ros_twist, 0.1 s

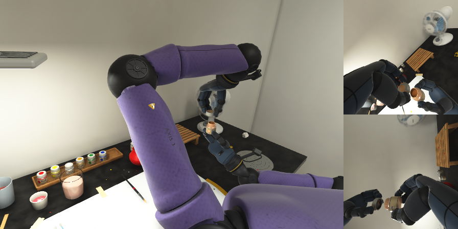R 524 200 994, -20 59 78, 88 46 -12, 23, tips 14 16 106, 26 54 108, 7 54 108. L 519 211 1071, 1 0 -100, -76 -65 -1, 22, tips 17 -19 106, 26 -56 106, 7 -56 106. Camera -95 322 1307, 92 2 -39, 4 -100 6

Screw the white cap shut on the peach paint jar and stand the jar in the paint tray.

right_twist: {linear: {x: 0.000, y: 0.000, z: 0.000}, angular: {x: 0.00, y: 0.00, z: 0.00}}
right_gripper: {position: 0.008}
right_thumb: {thumb_x: 0.000, thumb_y: 0.000, thumb_z: 0.000}
right_index: {index_x: 0.000, index_y: 0.000, index_z: 0.000}
right_middle: {middle_x: 0.000, middle_y: 0.000, middle_z: 0.000}
left_twist: {linear: {x: -0.007, y: -0.033, z: -0.003}, angular: {x: 0.00, y: 0.00, z: 0.00}}
left_gripper: {position: 0.007}
left_thumb: {thumb_x: 0.000, thumb_y: 0.000, thumb_z: 0.000}
left_index: {index_x: 0.000, index_y: 0.000, index_z: 0.000}
left_middle: {middle_x: 0.000, middle_y: 0.000, middle_z: 0.000}
